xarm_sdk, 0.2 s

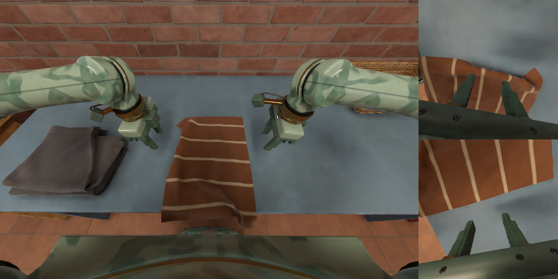R 410 -181 135, 7 10 -99, 99 -8 6, 49. L 413 168 136, 6 -10 -99, 99 -9 7, 47. Base. Head 0 56. Camera 164 0 497, 56 0 -83, 0 -100 0
right.set_servo_cartesian([410.0, -181.0, 134.7, 176.3, -6.3, 85.9])
right.set_gripper_position(378)
left.set_servo_cartesian([412.8, 167.5, 135.8, 176.2, 5.7, 84.3])
left.set_gripper_position(367)
base.move(0.0, 0.0, 0.0)
head.move(0.1, 56.0)

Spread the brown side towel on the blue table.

right.set_servo_cartesian([409.7, -181.0, 134.8, 176.3, -6.3, 85.9])
left.set_servo_cartesian([412.3, 167.6, 136.1, 176.2, 5.7, 84.3])
base.move(8.9, 0.0, 0.0)
